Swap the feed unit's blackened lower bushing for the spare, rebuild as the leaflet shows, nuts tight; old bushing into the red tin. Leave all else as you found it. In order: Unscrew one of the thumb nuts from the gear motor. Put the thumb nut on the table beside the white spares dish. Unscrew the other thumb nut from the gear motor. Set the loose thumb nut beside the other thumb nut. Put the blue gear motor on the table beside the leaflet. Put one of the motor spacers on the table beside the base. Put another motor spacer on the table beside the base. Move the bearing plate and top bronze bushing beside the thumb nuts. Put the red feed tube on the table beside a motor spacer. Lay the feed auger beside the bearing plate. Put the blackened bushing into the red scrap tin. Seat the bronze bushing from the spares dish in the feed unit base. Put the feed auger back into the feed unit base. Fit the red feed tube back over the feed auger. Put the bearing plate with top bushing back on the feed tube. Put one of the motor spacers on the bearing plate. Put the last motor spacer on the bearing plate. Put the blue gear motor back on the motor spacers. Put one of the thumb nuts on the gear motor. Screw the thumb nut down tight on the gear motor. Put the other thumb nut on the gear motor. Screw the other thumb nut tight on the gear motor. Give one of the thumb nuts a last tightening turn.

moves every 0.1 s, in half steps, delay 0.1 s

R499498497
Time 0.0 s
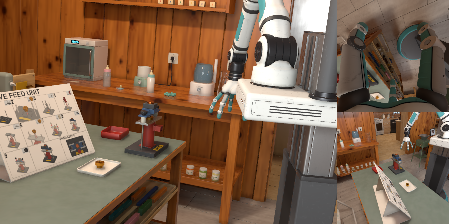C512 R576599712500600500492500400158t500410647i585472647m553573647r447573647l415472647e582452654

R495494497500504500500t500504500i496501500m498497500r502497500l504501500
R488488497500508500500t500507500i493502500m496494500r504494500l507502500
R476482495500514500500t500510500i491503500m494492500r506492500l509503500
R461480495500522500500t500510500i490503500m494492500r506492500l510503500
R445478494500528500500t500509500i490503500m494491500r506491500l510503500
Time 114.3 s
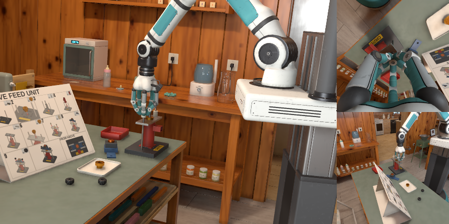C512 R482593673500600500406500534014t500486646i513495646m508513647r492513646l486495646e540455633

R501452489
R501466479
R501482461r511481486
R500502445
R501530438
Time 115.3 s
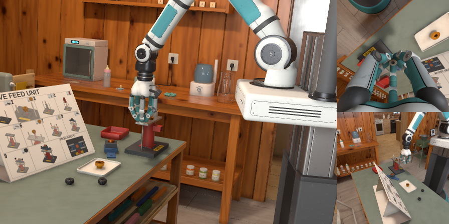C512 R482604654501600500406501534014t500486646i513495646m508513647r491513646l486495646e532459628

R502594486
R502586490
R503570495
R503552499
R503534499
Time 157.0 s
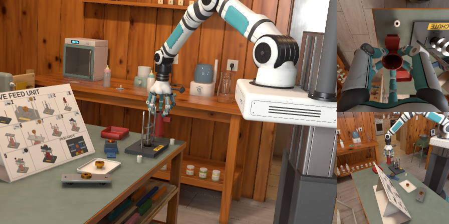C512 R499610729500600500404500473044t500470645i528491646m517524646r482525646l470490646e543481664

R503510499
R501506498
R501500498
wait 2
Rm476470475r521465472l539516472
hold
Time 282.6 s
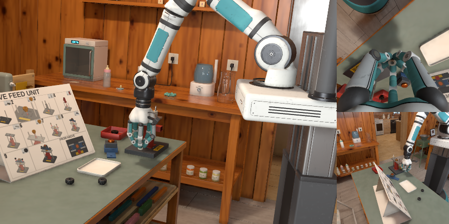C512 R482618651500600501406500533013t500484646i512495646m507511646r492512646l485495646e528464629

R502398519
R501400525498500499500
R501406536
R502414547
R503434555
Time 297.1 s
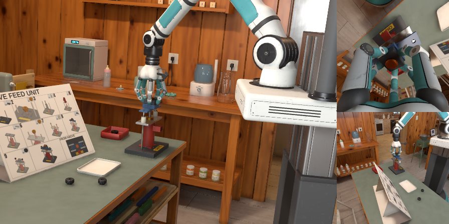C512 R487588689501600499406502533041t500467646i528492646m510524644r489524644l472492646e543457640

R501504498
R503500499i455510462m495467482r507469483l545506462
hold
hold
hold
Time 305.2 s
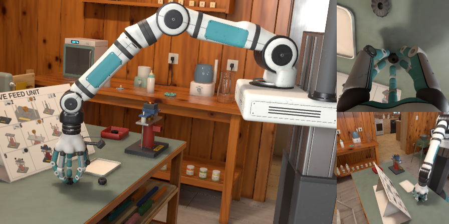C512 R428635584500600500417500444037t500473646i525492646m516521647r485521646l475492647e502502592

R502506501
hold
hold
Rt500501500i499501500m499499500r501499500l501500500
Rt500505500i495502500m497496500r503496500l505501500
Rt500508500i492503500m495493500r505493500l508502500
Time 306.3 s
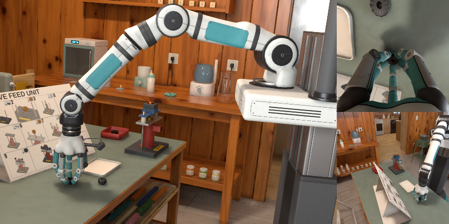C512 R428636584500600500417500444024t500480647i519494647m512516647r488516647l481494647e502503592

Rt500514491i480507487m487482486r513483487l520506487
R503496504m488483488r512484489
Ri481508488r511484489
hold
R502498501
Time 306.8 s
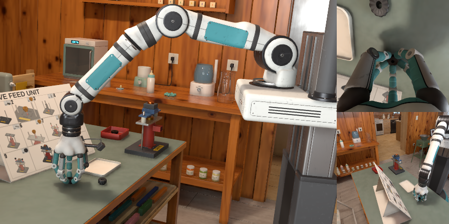C512 R428636585500600500417500444023t500480646i518494646m511516646r489515645l482494646e502503592

R502496501
R502488501
R503480504
R511472514
R521466530m489483488l519504489
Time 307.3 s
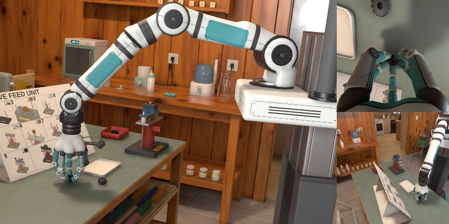C512 R429633585500600500417500444023t500480646i518494646m511516646r489515645l482494646e503500592

R531456550
R540450565
R546448575
R550448581
R553448585
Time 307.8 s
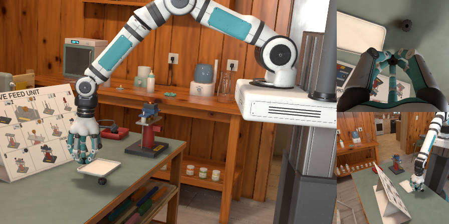C512 R439621603500600500417500444023t500480646i518494646m511516646r488515645l482494646e509483602

R553448585
R553450585
R553450585
R553450585
R553450585
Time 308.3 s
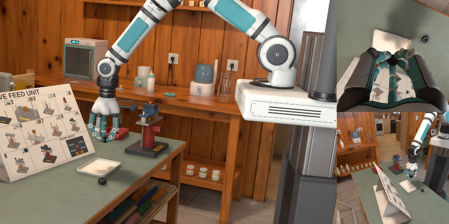C512 R453607625499600500417499444023t500480646i518494646m511516646r488515645l482494646e520468613

R553452585
R553454585
R553454585
R553454585
R553454585
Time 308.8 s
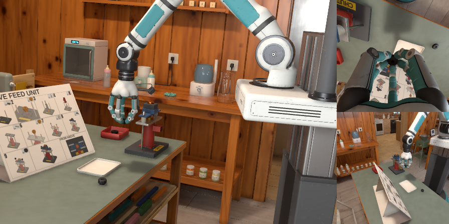C512 R467595648500600500417499444023t500480646i518494646m511516646r488515645l482494646e532457623

R553456585
R551462580
R544468570
R535476557
R526482543
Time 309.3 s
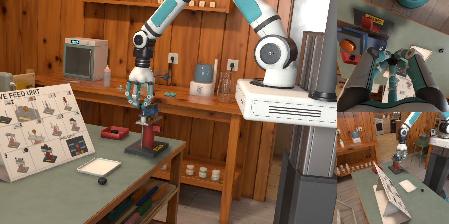C512 R479586668500600500417499444023t500480646i518494646m511516646r488515645l482494646e542452629

R519488529m490483488r512485489
R516494518
R510498511
R506500507
R503500504
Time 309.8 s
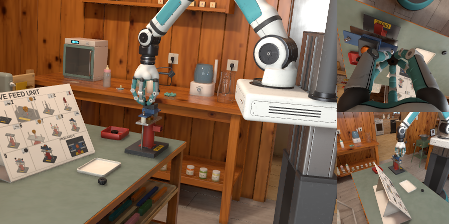C512 R483585673500600500417500444023t500480646i518494646m512515646r489515645l482494646e544452631

hold
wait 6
Rt500515491i481508487l520503488
R504500497
hold
hold
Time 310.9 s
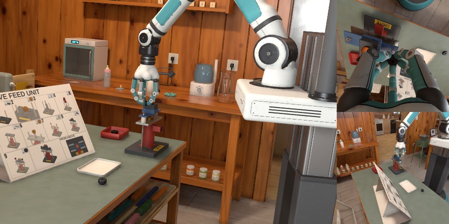C512 R483585673500600500417500444023t500480645i518494645m512515646r489515645l482493646e544452631

hold
R500506500
R498516499
R501520498500498500500
R501516498
R503512499
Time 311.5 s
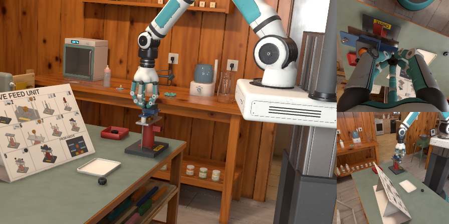C512 R482588673500600500417500444023t500480645i518494645m512515646r489515645l482493646e542454632

R503508499
R502506501
R502506501
R503506499
R503506499
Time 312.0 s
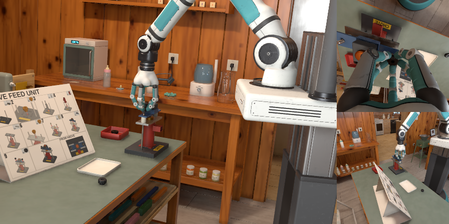C512 R482591673500600500417500444023t500480645i518494645m512515646r488515645l482493646e541455633

hold
hold
hold
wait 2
R501502498
R503506499m489484489l520505489
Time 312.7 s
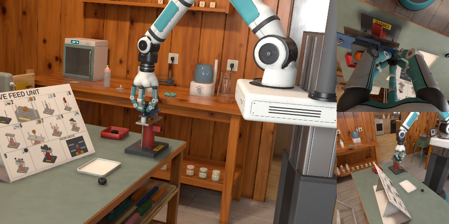C512 R482592673500600500417500444023t500480645i518494645m512515646r488515645l482493646e540455633

R503506499
R503504499t500511494i485505492m492487492r510489492l515504492
R501502498t500504499i495502498m497495498r503496498l505501498
Rt500499500i501500500m501500500r499500500l500499500
R504498497
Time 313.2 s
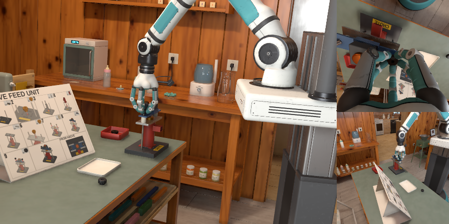C512 R482593673500600500417500444025t500479646i519494646m512516646r488516646l480493646e540456634

Rt500500499i501500499m501500499r500501499l500500499
Rt500500499m501500499r500501499l500500499
Rt500498499i502500499m501501499r500501499l499499499
Ri502500500m501502500r500501500
Rt500499500m501501500r500501500
hold
Rt500501500
Rt500501500
hold
R502496501l501500500
R502482501
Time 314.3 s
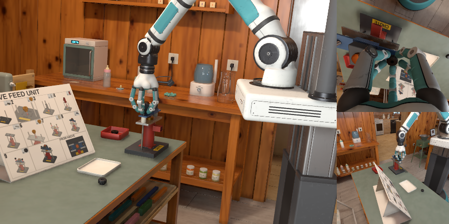C512 R482593673500600500417500444029t500478645i522493645m514518645r486518646l478492646e540456634

R502470501499496502500t500499501i501499501m500501501r500501501l500501501
R503476499500474500500t500502501i498500501m498499501r502498501l502502501
R501490498502450501500m498498501l503502501
R500498500500438500500t500504500i497501500m497497500r503497500l504502500
R502498501500440500500t500504500i496501500m497496500r503496500l505502500
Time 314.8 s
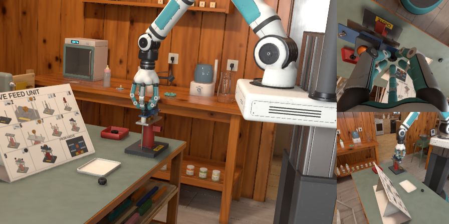C512 R482589673500600500434500425026t500479646i520493646m512517647r488517647l480494647e542454632

R502498501500462500500t500504501m497496500l504501500
R503500499i496501501
R503508499t500502499i497501499m498497498r502497498l504501498
R503512499500508500500t500507496i490504495m494491494r507491494l511503494
R501508498500544500500t500501500i499501500m500500501r501500500l501500500
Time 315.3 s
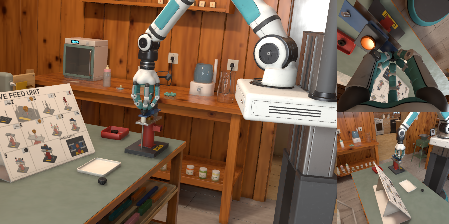C512 R482590673500600500452500412015t500484646i516495646m509512646r491513646l485495646e541455633

R503504499500584500500t500499501m501502502r499500501l498499502
R502504501500604500500m503504503r500501501
R503504499500608500500t500497502
R503504499500608500500t500496502m502504502l496498502
R504504500499608502500
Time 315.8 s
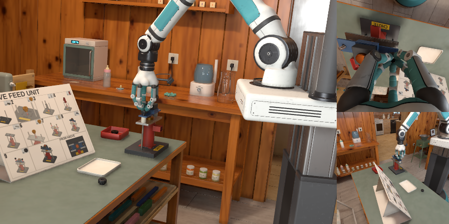C512 R482591673500600500404500473012t500487645i516495647m508510645r491513646l488496645e541455633

R505504498499610502500t500495502m502504502l495498502
R504506497498610499500m502505502l495498502
R504506497498608499500t500495503
R503504499500608500500t500499501l495497503
R503504499500610500500t500502500m502505503l495496503
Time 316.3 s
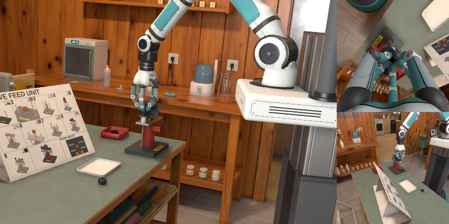C512 R482591673500600500425500566017t500482648i516495647m509511645r491513647l486497645e541455633

R503504499499610502500t500502499
R505504498499608502500t500502499m503505503
R505504498499608502500t500501499l495495503
R504506497498608499500m503506503r500499500l495495503
R504506497498608499500
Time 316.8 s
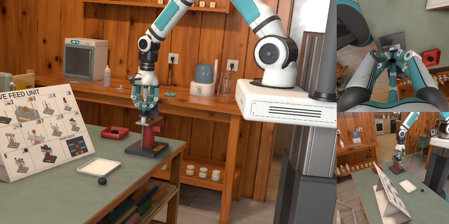C512 R482591673499600501515500599016t500484647i516495647m509512646r491514647l485496646e541455633

R504506497498610499500l495495503
R504506497499610502500l495494503
R504506497500608500500
R504506497500608500500
R504506497499608502500m503506503
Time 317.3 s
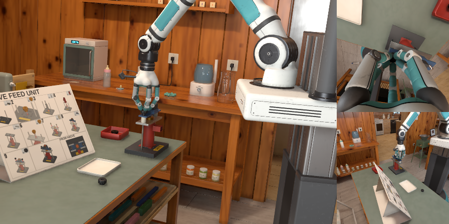C512 R482591673500600501591500542016t500484647i516495647m509513646r490513647l485495646e541455633

R503506499499610502500l494495504
R503506499498604499500l498499501
R504506497498568499500l503503498
R504504497500528500500l504504497
Rm501507503
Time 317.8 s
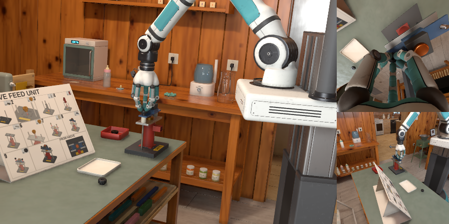C512 R482591674500600500593500464016t500484646i516495647m510512646r490513647l483493647e541455633

Rm501507504
Rl501501500
hold
hold
R504500497m501508503
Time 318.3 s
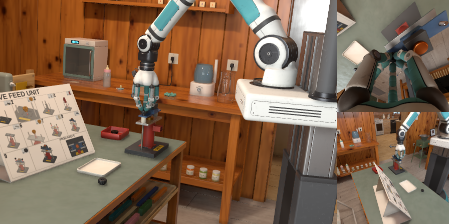C512 R482590674500600501593500463016t500484646i516495647m510512647r490513647l485495647e541455633

R504492497499496502500
R503490499499462502500m500501500
R503492499500420500500m499496498
R503498499500398500500m499494497
R500498500500394500500
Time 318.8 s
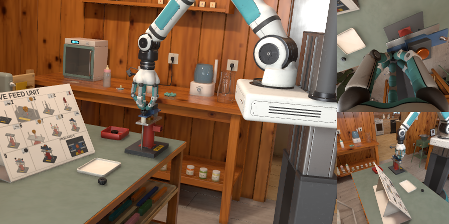C512 R482589673500600500599500512018t500484646i516495647m510515648r490513647l485495647e542454632

R502500501500394500500
R503498499500392500500
R503498499500392500500
R502498501500394500500
R502500501500394500500
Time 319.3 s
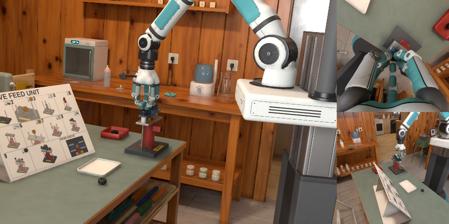C512 R482589673500600500544500590016t500484646i516495647m510513647r490513647l485495647e541454632

R503498499500394500500
R503498499500394500500
R501498498500394500500
R501500498500392500500
R503498499500392500500
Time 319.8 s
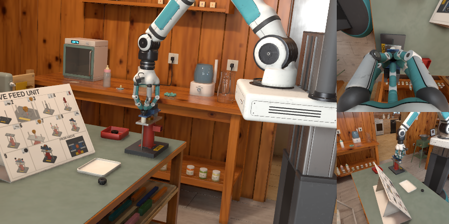C512 R482590673500600500440500580016t500484646i516495647m510513647r490513647l485495647e541454632

R502498501500394500500
R502498501500394500500
R503500499500394500500
R503498499500394500500
R503498499500394500500
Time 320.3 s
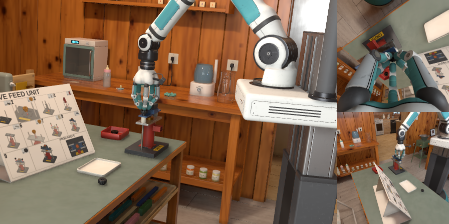C512 R482590673500600500400500504016t500484646i516495647m510513647r490513647l485495647e541454633

R502498501502392501500
R503498499502392501500
R501498498500394500500
R501498498500396500500
R502506501500430500500
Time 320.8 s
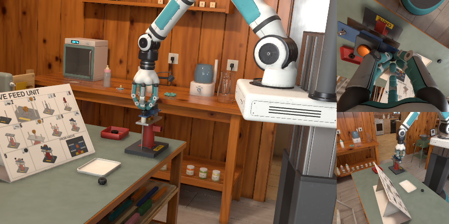C512 R482590673500600500442500419016t500484646i516495647m510513647r490513647l485495647e541454632

R502512501
R503512499500530500500
R504506497500578500500
R504506497500602500500
R504506497498608499500
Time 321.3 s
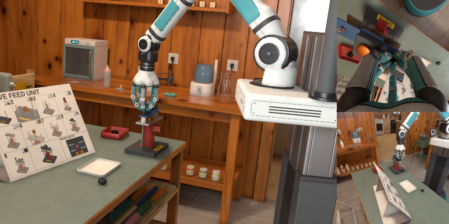C512 R482591674499600501418500442016t500484646i516494647m510513647r490513647l486496646e541455633

R504506497498610499500l498498502
R504506497498610499500
R504504497499610502500l498497502
R504506497499608502500
R504506497498608499500i499502499
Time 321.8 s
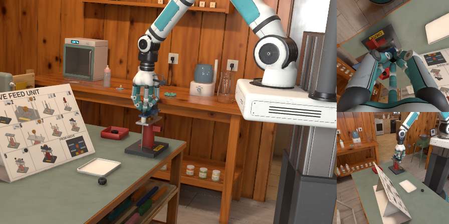C512 R482591674499600501411499546016t500484646i516495647m510513647r490513647l485497646e541455633

R504506497498610499500l498496502
R504506497497610501500i499501499
R504506497499610502500l497495503
R504506497499610502500
R502504496499608502500i498500500
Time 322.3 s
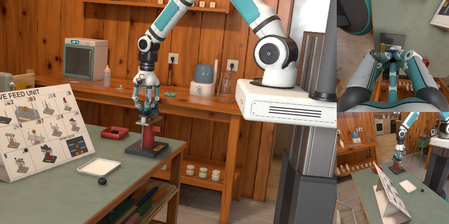C512 R482591674500600501491499600016t500484646i516496646m510513647r490513647l486497646e541455633

R502506496497608501500
R502506496499610502500l497494503
R502506496500610500500i499500500
R502506496500608500500l496494503
R501506498499608502500i499500499l496493503
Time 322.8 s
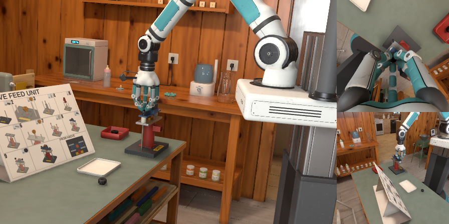C512 R482591673500600500572500570016t500484646i516495647m510513647r490513647l486497646e541455633

R501506498499610502500l495493503
R501504498500610500500l495492503
R501504498500610500500
R501504498500608500500i498500499l494492503
R503504499500578500500
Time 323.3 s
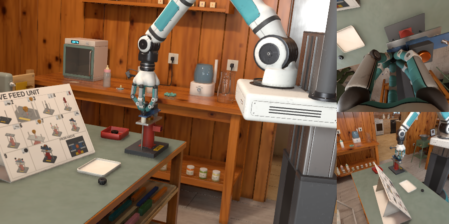C512 R482591673500600500597500478016t500484646i516495647m510513647r490513647l486495646e541455633

R500504500502534501500l493493503
R500504500l493494504
R501504498500502500500i498500499
Rl493494504
hold
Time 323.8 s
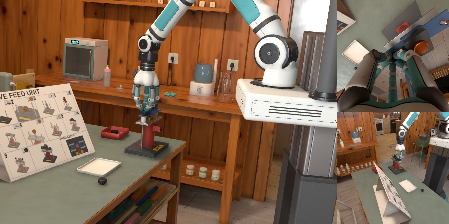C512 R482591673500600500593500463016t500484646i516495647m510513647r490513647l486494646e541455633

R500498500l492495504
R500492500
R501490498502470501500i498501499l496499502
R503492499502426501500i500501500l503504498
R504496500500400500500l505505498
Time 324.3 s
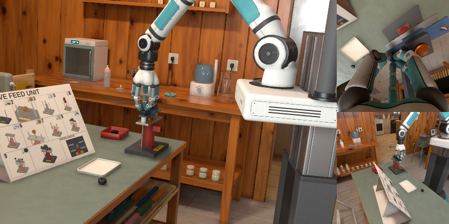C512 R482590673499600500600501498016t500484646i514495646m510513647r490513647l481492648e541454632

R503498499500394500500i501500501l505504498
R503498499500394500500
R502498501500394500500
R502498501500394500500
R503500499500394500500
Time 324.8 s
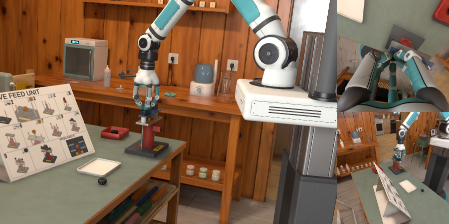C512 R482590673500600500564500577016t500484646i515495647m510513647r490513647l485495647e541454633

R503498499502392501500
R501498498502392501500
R501498498500394500500
R502500501500394500500
R502498501500394500500
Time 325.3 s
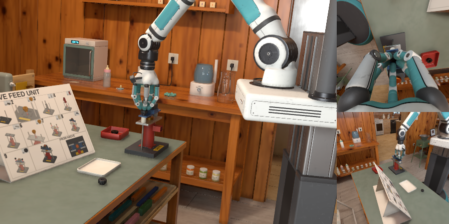C512 R482590673499600500470500596016t500484646i515495647m510513647r490513647l485495647e541454632

R503498499500394500500
R503498499500394500500
R503498499500394500500
R502498501500392500500
R502498501502392501500
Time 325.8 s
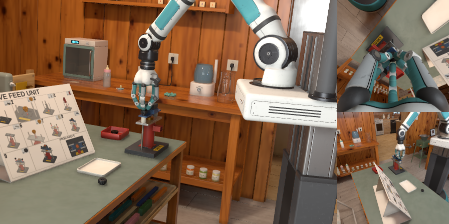C512 R482590673500600500404500527016t500484646i515495647m510513647r490513647l485495647e541454633

R503500499502394501500
R501498498500394500500
R501498498501394498500
R503498499502394501500
R503500499500394500500
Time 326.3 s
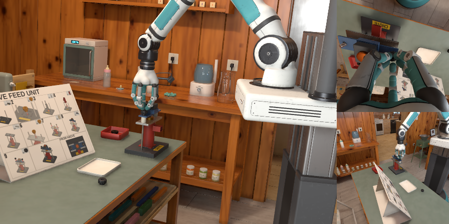C512 R482590673500600500425500434016t500484646i515495647m510513647r490513647l485495647e541454632

R502504501500420500500
R502512501500464500500
R503512499500520500500
R504506497500570500500l499500500
R504506497500598500500
